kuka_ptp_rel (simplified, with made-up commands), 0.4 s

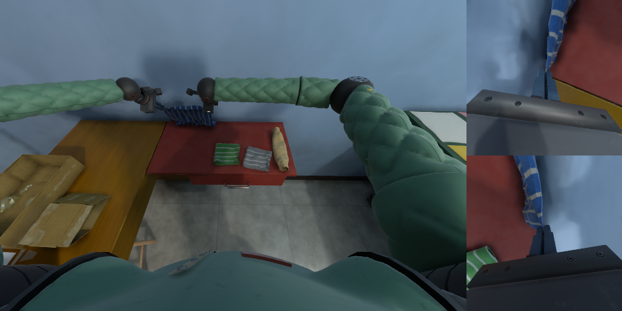R joints 82 19 -93 97 47 -72 -6, 849 132 937, 58 14 -80, 81 -1 58, 2. L joints 95 64 -110 106 68 -42 -42, 851 385 935, 56 -20 -80, -82 1 -58, 2. Torso joints 682. Base. Head 0 52. Camera 140 5 1433, 61 0 -79, 0 -100 0

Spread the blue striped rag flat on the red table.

R: PTP_REL {A1 -2.60, A2 -0.06, A3 -2.11, A4 3.47, A5 -7.88, A6 -0.94, A7 5.14}
R: GRIP(0.6)
L: PTP_REL {A1 -4.10, A2 2.92, A3 0.26, A4 3.68, A5 -10.45, A6 3.49, A7 6.36}
L: GRIP(0.0)
